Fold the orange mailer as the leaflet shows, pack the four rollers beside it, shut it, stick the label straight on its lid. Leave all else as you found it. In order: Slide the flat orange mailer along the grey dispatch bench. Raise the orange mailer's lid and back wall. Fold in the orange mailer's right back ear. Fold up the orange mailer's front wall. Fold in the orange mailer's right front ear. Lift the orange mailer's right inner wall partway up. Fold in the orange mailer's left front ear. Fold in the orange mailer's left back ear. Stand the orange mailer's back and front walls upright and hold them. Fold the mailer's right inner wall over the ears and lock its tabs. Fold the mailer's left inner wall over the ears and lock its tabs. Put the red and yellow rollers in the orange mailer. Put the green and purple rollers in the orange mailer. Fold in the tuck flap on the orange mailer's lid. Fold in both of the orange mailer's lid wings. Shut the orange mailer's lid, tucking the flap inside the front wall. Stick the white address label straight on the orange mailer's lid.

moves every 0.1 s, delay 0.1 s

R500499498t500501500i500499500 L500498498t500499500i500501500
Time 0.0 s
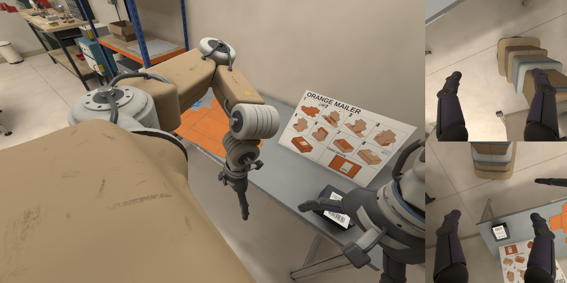C547 R553585273500600500453500588126t500426646i500574647e573508225 L513629317500600500547500412126t500575646i500426647e497543362 E562547

R507500494502500499500t500512500i500488500e508497492 L505495501498491500500t500488500i500512500e492491506
R518502487506500497500e519492478 L514491506494477499500e480479509
R526504483508501497500t500511499i500489499e524489469 L520488508491469498500t500489500i500511500e472480511
R528504481508501497500t500507499i500490499e521489468 L521486509490467498500t500493500i500511500e470489510
R528504482509501497500t500506500i500489500e521492467 L521486509490466498500t500494500i500511500
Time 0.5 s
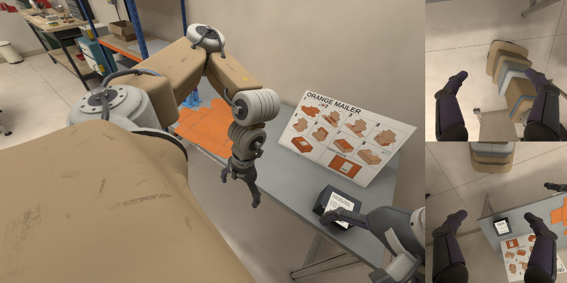C547 R561587268504600509454494589105t500439646i500560647e580505217 L519626320503599490574491434106t500562646i500439647e491537365 E562547

R527504482509501497500t500505500i500489500 L520487509490466498500t500495500i500511500
R527504482508501497500t500506500i500495500 L520487509490466498500t500494500i500511500
R527505482508501496500t500507500i500496500 L520488509490467498500t500493500i500511500
R527505482508500496500t500501500 L520488509490467498500t500492500i500511500
R528505482508500496500t500505501i500484500 L520487508490466498500t500492500i500511500
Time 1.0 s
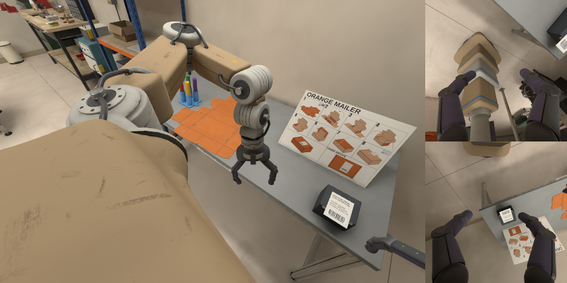C547 R577590260510596525454483587085t500448646i500549647e591505199 L531619325517596477598481495080t500552646i500456647e478536368 E562547

R527504483509501497500t500502500i500499500 L519488507490467498500t500492500i500512500
R527505482509501497500t500504500 L520488508490467498500t500492500i500512500
R527505482508501496500 L520488508489468499500t500492500i500512500
R528505482508501496500i500503500 L520488509485468499500t500489500i500513500
R528505482508501496500 L520488509483469498500t500488500i500513500
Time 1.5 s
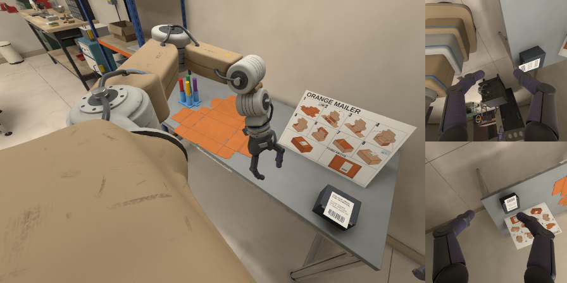C547 R593593251517590540454472584079t500452646i500547647e600513179 L543613330535590474580486558050t500539646i500472647e471537369 E562547

R527505483508501496500 L520488508483470498500t500488500i500512500
R527505483509501496500 L519489508483471498500t500487499i500506499
R528505482509501497500 L520488508482470498500t500487499i500505499
R527504483509501497500 L520489507482470498500t500493499
R528505483509501496500 L520489508482469497500t500494497i500514495
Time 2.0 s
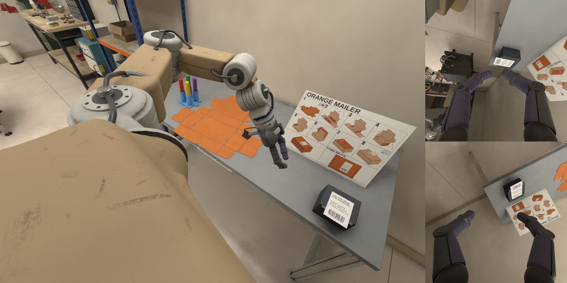C547 R608596243523582553453461579079t500452646i500548647e602524156 L555607336554579471535510593018t500520646i500485646e466540370 E562547

R527505483509501496500 L520488508483470497500t500496500i500501500
R526505483509501496500 L520488507483470498500t500497501e504502500
R527505483509501496500 L520489507482470498500t500499502e507499500
R527505484509500496500 L520489507482471498500t500497499i500505498e508503500
R520503487507500497500 L515491505487477498500t500488495i500519492e508504500
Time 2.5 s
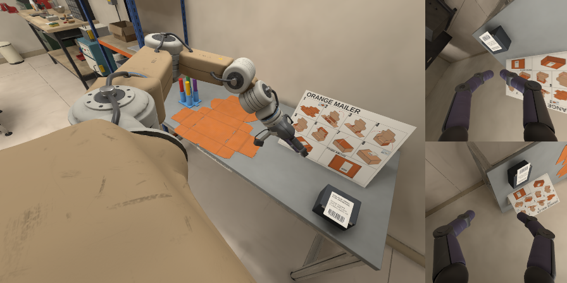C547 R624600235529570565451452573079t500452646i500548647e596535137 L567601341570569482481542589011t500515646i500488646e466542370 E562547

R508500494 L506496501495490499500t500499500i500498501e506501500
L500497500i500493503
R498499500
L498499500500500500500
hold
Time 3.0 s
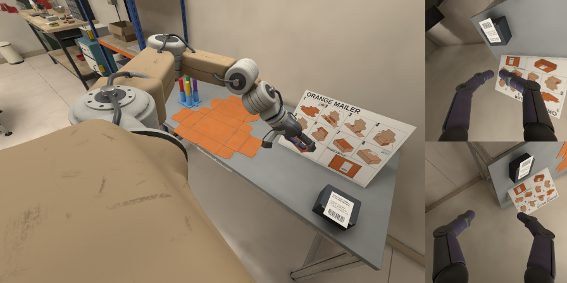C547 R628600232530567568450450571079t500452646i500548647e593538132 L570600342573567487469549581009t500513646i500488646e467542370 E562547

hold
R498498499
L499499499
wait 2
E497500
E481500
E453499
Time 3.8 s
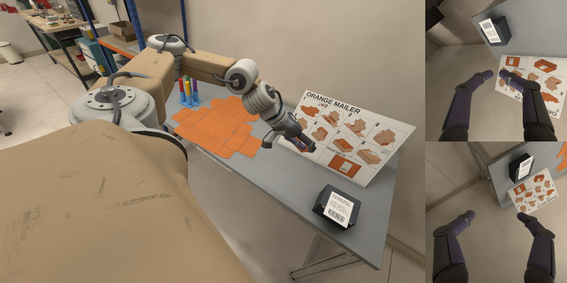C547 R628600233530567568450450571079t500452646i500548647e593538133 L570600342573567487469549581010t500513646i500487647e467542370 E562547

E420498
E390497
R499498499 E368496
E359496
E363497
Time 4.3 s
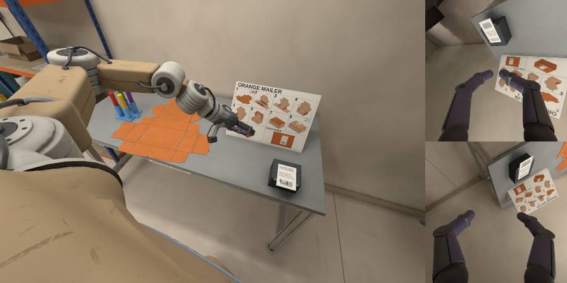C546 R616600288498567574425450543079t500452646i500548647e627538183 L517600363572567520437549560010t500513646i500487647e412542344 E537546

E380497
E408498
E443498
hold
hold
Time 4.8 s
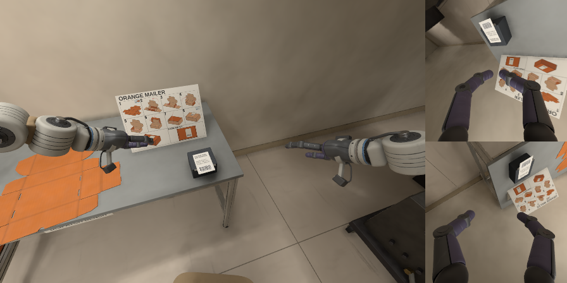C545 R564600346456567560414450492079t500452646i500548647e633538265 L440600350548567557414549514010t500513646i500487647e365543275 E502545

hold
hold
hold
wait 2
R499501499 L500501499e502506502
R499506499e499514501 L500506499e500515500
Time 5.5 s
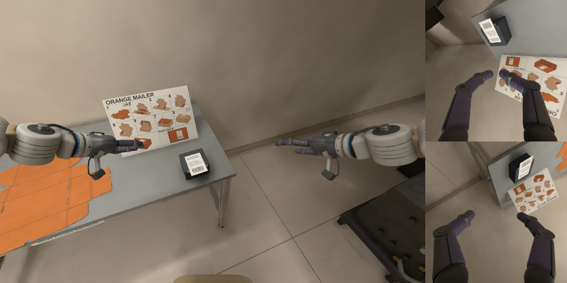C545 R560600348454567558414450489079t500452646i500548647e632538270 L436600348545567559414549510010t500513646i500487647e364543270 E500545

R500512498e500525500 L500512499e501523500
R501517498e500529500 L500517499e501527500
R500521499e499531500 L500521499e501529500
R500522499e499529501 L500522499e501528500
R500519499e499524501 L500518499e501524501
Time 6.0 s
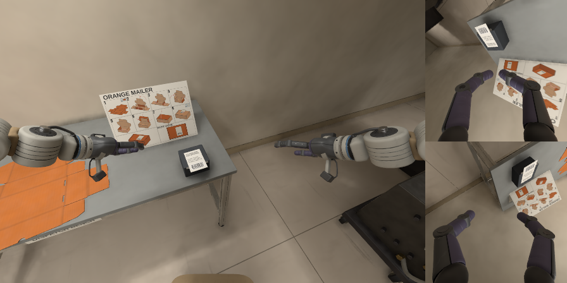C545 R560602348454567558414450489079t500452646i500548647e632543269 L436602348545567558414550510010t500513646i500487647e364547269 E500545

R501518499e499524501 L500518498e501524501
R500518499e499525501 L500518498e501525501
R500519499e499526501 L500519499e501525501
R500517499e499524501 L500517499e501523501
R500519499e499524502 L500519499e501524501
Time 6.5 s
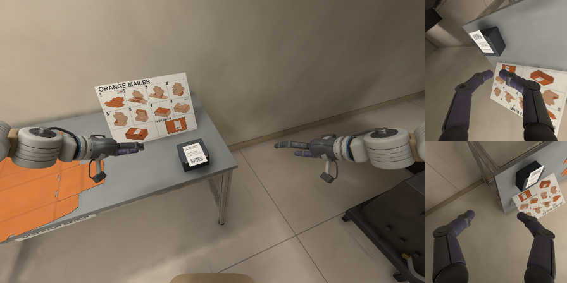C545 R560603347454567558414450489079t500452646i500548647e632546269 L436602347545567559414549510010t500513646i500487647e364550268 E500545

R500520499e499526502 L500520499e501525501
R500519499e499526501 L500519499e501526501
R500519498e499525501 L500518499e501525501
R500518498e499525502 L500518499e501524501
R500518499e499526502 L500519499e501525501
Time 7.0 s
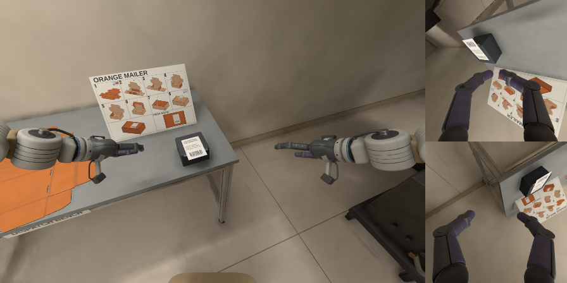C545 R560603347454567558414450489079t500452646i500548647e632548268 L436602347545567559414549510010t500513646i500487647e364552268 E500545

R500519499e499526502 L500519499e501525501
R500520499e499527502 L500520499e501527501
R500519499e499528502 L500519499e501527501
R500517499e498528502 L500517499e502527502
R500511499e498523503 L500511499e502523502
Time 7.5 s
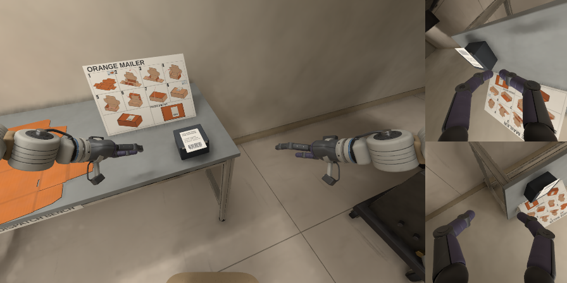C545 R560602345454567558414450489079t500452646i500548647e632551266 L436602346545567559414549510010t500513646i500487647e364554267 E500545

R500505499e498516502 L501506499e502515503
L500500499e502507502
L500498499
hold
hold
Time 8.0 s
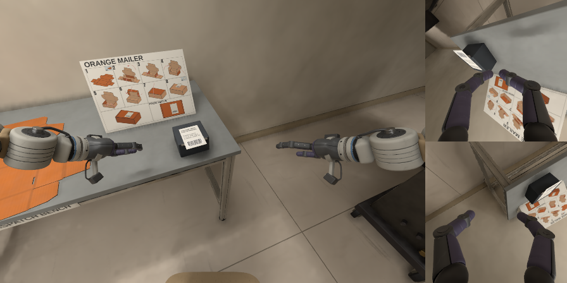C545 R560600345454567558414450489079t500452646i500548647e632554266 L436600345545567559414549510010t500513646i500487647e365557266 E500545

hold
B500502502
B498511509
B495523518
B493534528
L496500498 B491544537
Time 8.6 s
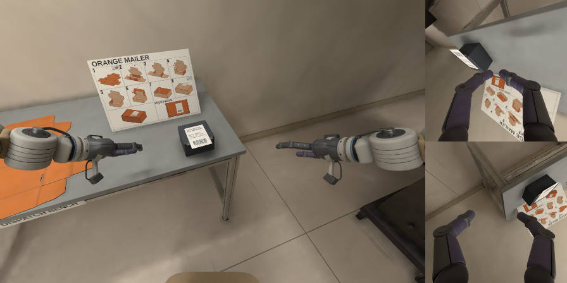C545 R559601345453567558414450489079t500452646i500548647e631554266 L435600345545567559413549510010t500513646i500487647e363557266 E500545

B489551542
B487557547
B486560550
B487559549
B488555545
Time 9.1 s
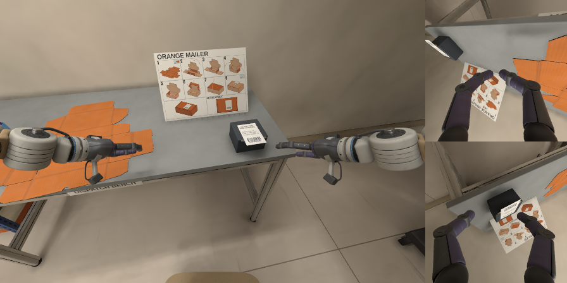C545 R560600345454567558414450489079t500452646i500548647e632554266 L436600345545567559414549510010t500513646i500487647e365557266 E500545

B489551542
B491542535
B494531525
R503500499 B496519516
B499508506
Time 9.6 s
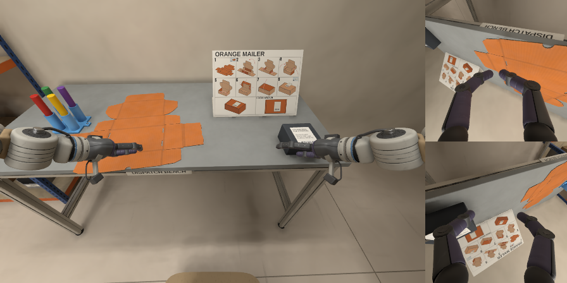C545 R561600345454567558414450489079t500452646i500548647e634554266 L437601345546567559414550510010t500513646i500487647e366557267 E500545

B504508501
B510516499
B516525499
B521534500
B525542500
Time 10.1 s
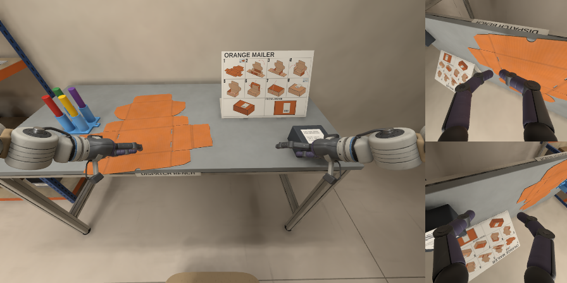C545 R559601346454567558414450489079t500452646i500548647e631554267 L436600346545567559414549510010t500513646i500487647e364557267 E500545

B529548500
B532553501
B532554501
B533555501
B531553501
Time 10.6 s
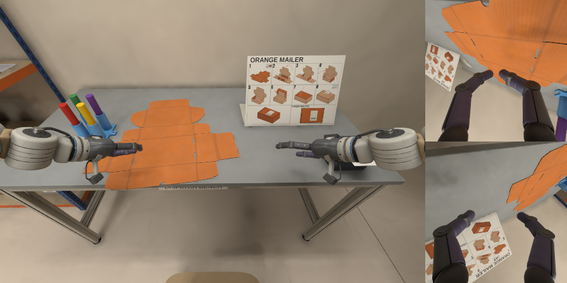C545 R560601345454567558414450489079t500452646i500548647e632554266 L436601345545567559414549510010t500513646i500487647e365557266 E500545

B528548501
B525541500
B521535500
B515525501
B509515500
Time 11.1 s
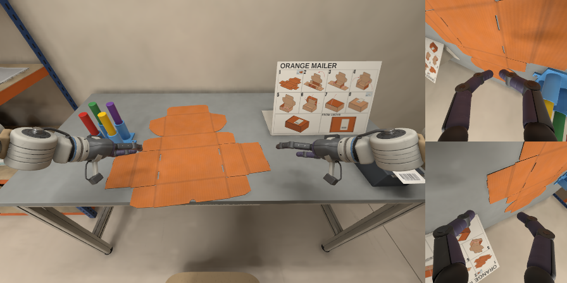C545 R560600345454567558414450489079t500452646i500548647e633554265 L436601345546567559414550510010t500513646i500487647e365557266 E500545

hold
hold
hold
hold
R484501518500498500500 L496504512500494500500
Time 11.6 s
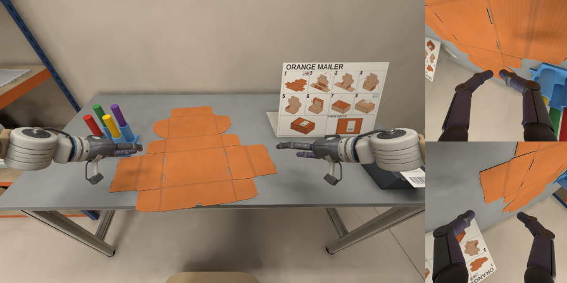C545 R560600345454567558414450489079t500452646i500548647e632554266 L436600345545567559414549511010t500513646i500487647e364557267 E500545

R470503534500497499500 L493508523501488500500
R467505538499496499500 L492510527501486499500
R468505536499496499500 L493510525501486499500
R470505532500497499500 L494510522501485500500
R473506529500497499500 L495510519501485500500
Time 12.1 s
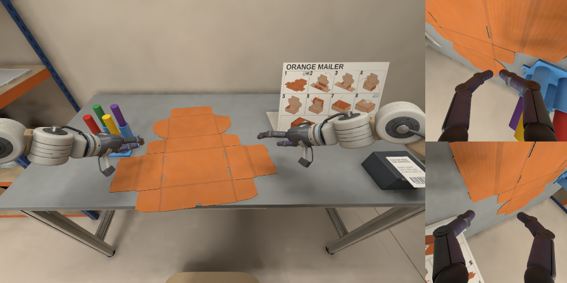C545 R547603361451568554415450485079t500452646i500548647e619558283 L433605356534566567414550494010t500513646i500487647e369561271 E500545

R477507526500496499500 L495511517502485500500
R479508523500496499500 L496512515502486500500
R482508519500497499500 L498512511501486500500
R486508516501497499500 L499512508501486500500
R491508511501497500500 L500513505501487500500
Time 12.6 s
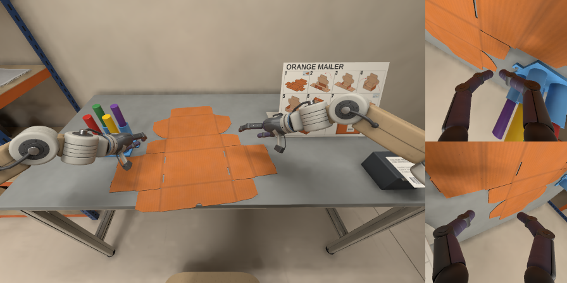C545 R534608375448569550415451479079t500452646i500548647e603559295 L430612366515565574419551472010t500513646i500487647e376568276 E500545

R495509505500497500500 L500513502501490500500
R497510502 L501514500
R499511500500499499500 L500515499
R500512498 L500515499
R500513498 L501515498
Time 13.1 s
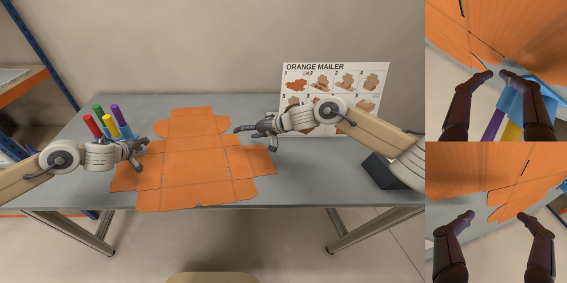C545 R530614379446570547416452475079t500452646i500548647e596560298 L429621368504565576424551461010t500513646i500487647e380573277 E500545

R501513498 L501509498
R501513498 L501503498500500500500
R500508499 Lt500504502
R500505498t500498500 Lt500505503
Lt500506503
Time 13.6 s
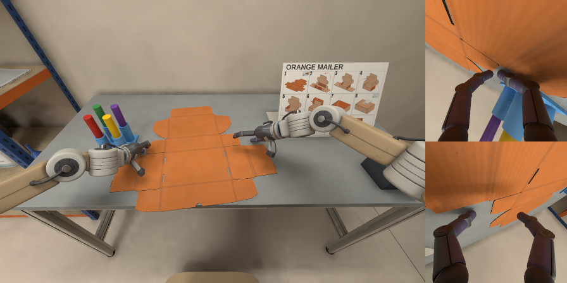C545 R531620379446569548416453474076t500455646i500548647e595563298 L429625369504564577424552461007t500510644i500487647e381575277 E500545

Rt500496500 Lt500507503
R499503496t500495500 L502501498t500508503
R500500489t500494501 L507499494t500509503
R502498480t500494501 L512497489t500509503
R509498473 L515498483500501500500t500509503e501500501
R514499469t500495500 L516499480499503500500
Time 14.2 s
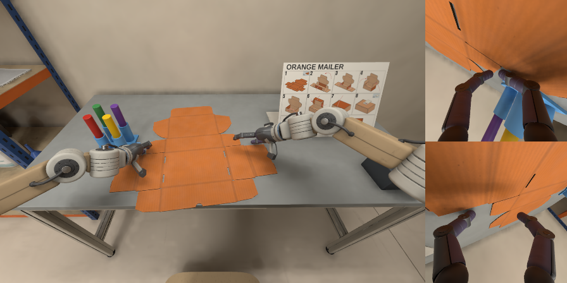C545 R531620375447570548415453474079t500452646i500548647e599564295 L432624366504564577424552461010t500513646i500487647e381575276 E500545

R516500467e528501481 L516500478499506500500
R516500467499500501500 L515501477499508501500
R516500468499501501500 L514501477498510501500
R516500467t500498499 L514501477497513500500t500504501
R515500468498502500500t500499499 L514501478497517500500
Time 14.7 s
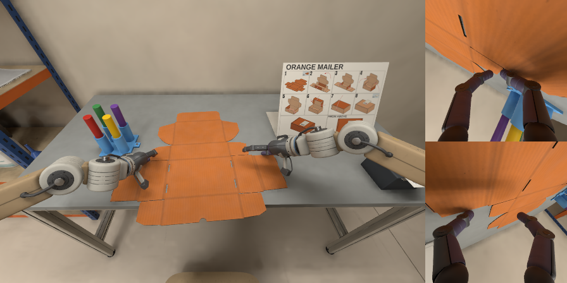C545 R539619359447569548416453475081t500450646i500548647e614566285 L440624356512565575419550469012t500516647i500487647e379575274 E500545

R515500468 L514501478497519501500t500503501
R515500468499502500500 L514500477496522501500
R514500470499502500500t500500501 L513500478496523501500
R511500476499502500500 L509500483497520501500t500503501
R507500485 L506501488498514500500t500502501
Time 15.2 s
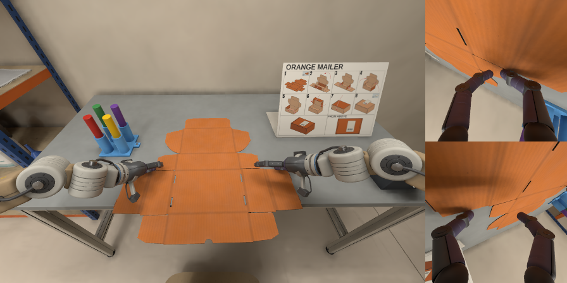C545 R547620342449570550414453479081t500450646i500548647e625564272 L448624344536569563412548498012t500516647i500487647e373570271 E500545

R503500492 L503501493498507500500
Rt500500499
Lt500501500
hold
R500497500500499501500 L501499498500502500500
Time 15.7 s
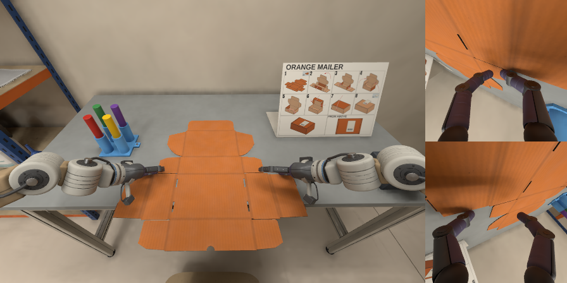C545 R549620339450571550414453480079t500452646i500548647e627563269 L449624342543570557412547507012t500515647i500487647e372569271 E500545

R501489506502496507500 L502491500501505498500
R501481514504493513500 L502483501503508497500t500500501
R502482517502492515500t500500501 L505484494504508496500t500498500
R502487519499492517500 L510491484504507496500
R502491520497492517500 L516495475504505496500
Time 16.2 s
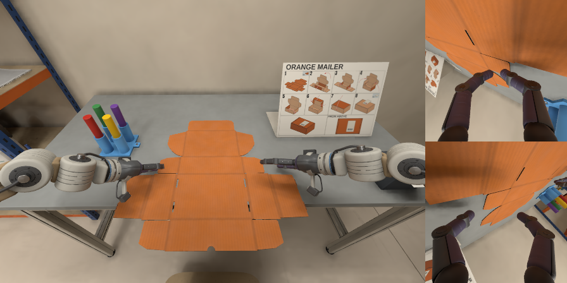C545 R549614344435560547424441471080t500451646i500548647e628563268 L451619341551567554415550518012t500515647i500487647e370567269 E500545

R502492520496492517500 L522496467503505496500t500499499
R501493519496493517500 L526497461503505496500
R501495519497493517500 L528497458504505496500
R502496519497493516500 L531497458504506495500
R502497518497493515500 L532498459503506495500e507519490
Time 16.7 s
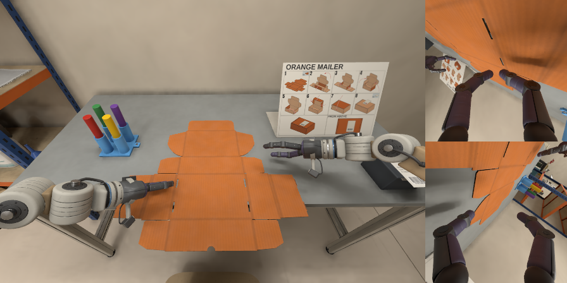C545 R549610355413538532452418467080t500452646i500548647e620566277 L463617322560559553421554529010t500514646i500487647e369572262 E500545

R501497511498496509500 L531499462503505496500e510522490
L531499465504505496500e513527487
L529500472504504496500
R500499498500501500500 L527502478503503497500
L527507482502503497500
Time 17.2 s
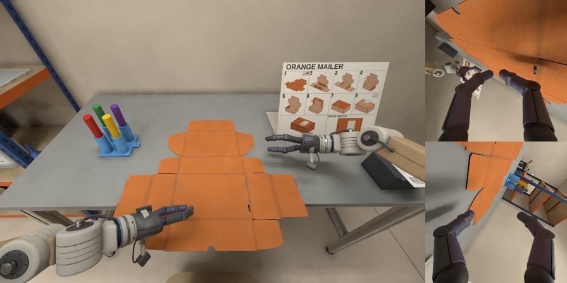C545 R550609360407526525467412467080t500452646i500548647e612566287 L481617303569551551428558539010t500514646i500487647e375585256 E500545

L525512486502502497500
L517513490
L507512494501500499500
L502510498
L500510500
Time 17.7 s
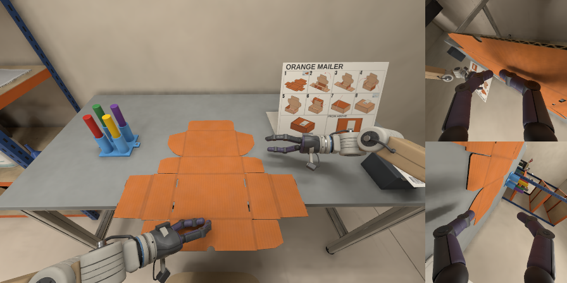C545 R550609360407526525467412467080t500452646i500548647e611566287 L492623297573547550432559543010t500514646i500487647e384596248 E500545

L500510501
L500508501t500502501
L499504500t500503501
Lt500503502
Lt500504502
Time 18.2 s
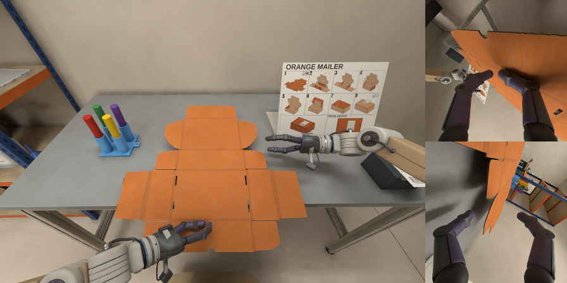C545 R550609360407526525467412467080t500452646i500548647e611566287 L492627298573547550432559543008t500512645i500487647e385597247 E500545

hold
hold
L500500500t500504501
R499498499
R498498499 Lt500505501
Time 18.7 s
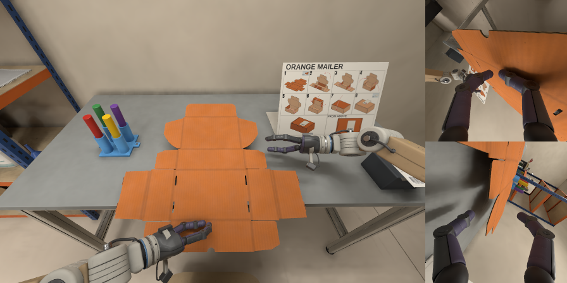C545 R550609360407526525467412467080t500452646i500548647e611566287 L492627298573547550432559543009t500513646i500487647e385597247 E500545

hold
L499499499
hold
hold
R484499501500499501500
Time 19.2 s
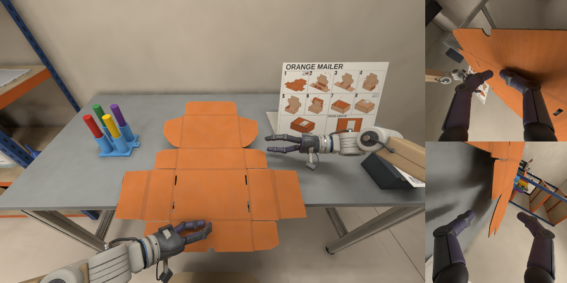C545 R549609360407526525467412467080t500452646i500548647e611566287 L492627298573547550432559543011t500514646i500487647e385597247 E500545

R468500503501499502500
R462500504501499503500 Lt500502501
R465499504501499503500
R467500503501499502500
R467499502500498502500
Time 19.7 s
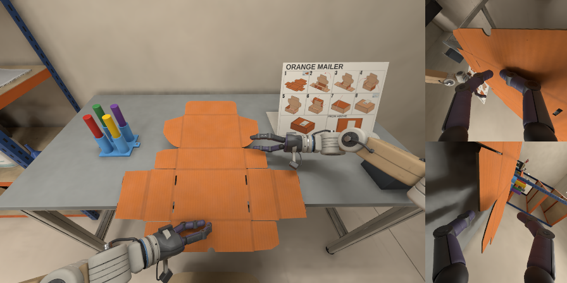C545 R535609362405522523471411466080t500452646i500548647e604569290 L492627298573547550432559543011t500514646i500487647e385597247 E500545

R469498502 Lt500502501
R470498502499498501500 L500497500
R482498501 L500488504
L500479510501500498500
L501478519500500498500t500501500
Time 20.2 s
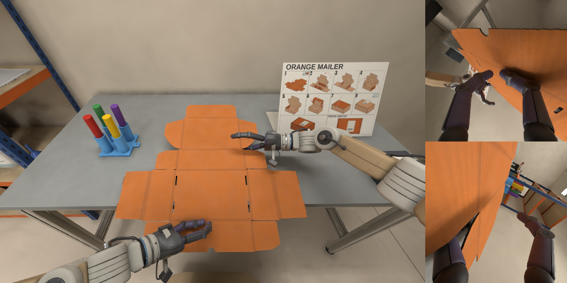C545 R520609364404519520475410466080t500451646i500548647e594571295 L492625299573547550432559543011t500515647i500487647e385596248 E500545

L502483527498499498500t500499499
L504489533497498498500t500498499
L507493535497498498500
Rt500501499 L510499531496498498500
L514504526495498498500e517497524
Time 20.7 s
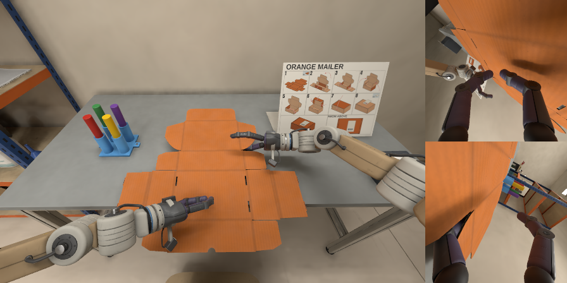C545 R520609364404520520474410466080t500451646i500548647e594571295 L494618314573546550433563539011t500514646i500487647e387592263 E500545

L512507518495498498500e515500517
R500498497502500500500 L508509508497498499500e511503507
R500497493508497500500 L505512504
R501496490513494500500 L503514501
R502496488516493500500t500502501 L502513499
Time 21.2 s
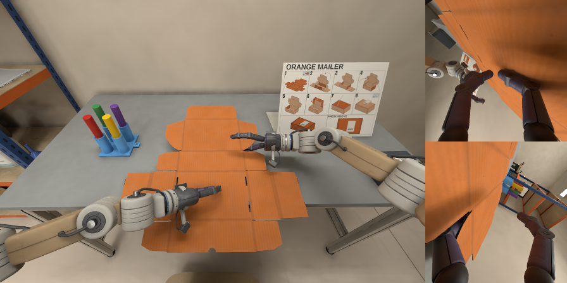C545 R520609363404518519475412461080t500451645i500548647e595571294 L499622323573547550434568533008t500511645i500487647e393593269 E500545

R502496488517493499500 Lt500504501
R502496488517494499500t500504501
R502496487517493499500t500505501 Lt500505502
R503496487515492498500 Lt500506502
R502496487514491497500t500505500 Lt500507502
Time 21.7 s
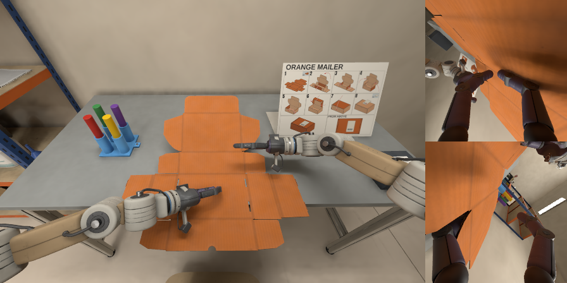C545 R521608357402514512481429432081t500450646i500548647e599571293 L499624324571549551432566532007t500510645i500487647e394593270 E500545

R502495487513489496500t500505500 Lt500508502
R502495487513488496500 Lt500509503
R502496485513488495500t500505500
R502498483511488494500 L501507499t500510503
R502501479509487494500
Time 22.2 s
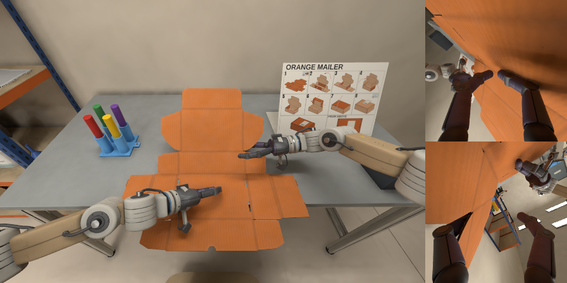C545 R522607350402520497492450414080t500451646i500548647e600565295 L499624324571549550432566533007t500511645i500487647e394593270 E500545

R503503476509487494500t500505500 Lt500511503
R504505474510488496500t500506500
R504506474511488498500 Lt500512503
R504504474512489499500 Lt500512503
R504502474512490500500 Lt500513504
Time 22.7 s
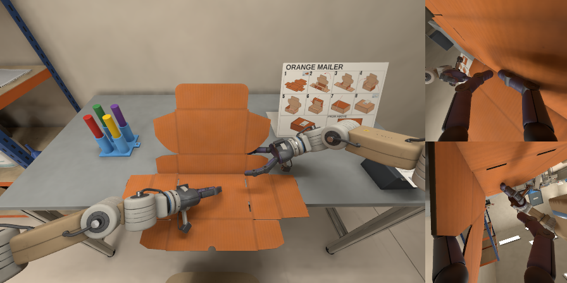C545 R524609338407530481510469405081t500450646i500548647e602558296 L499624324572548550432566533008t500511645i500487647e394593270 E500545

R503504474510491500500t500507500
R503507475508492499500 Lt500513504
R503509476507493498500t500507500 Lt500514504
R502510479506495496500 L501508499499500498500
R501507486504497497500 Lt500515504
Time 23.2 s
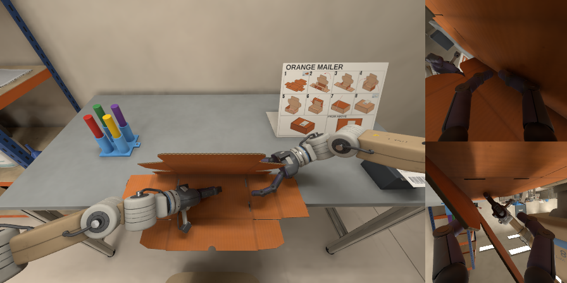C545 R526613325411535472525488404079t500452646i500548647e608555294 L499624324572548550433566533008t500512645i500487647e394593270 E500545

hold
Lt500515504
Lt500516504
R500499501499501498500
R499494511495504496500t500504500 L500508499
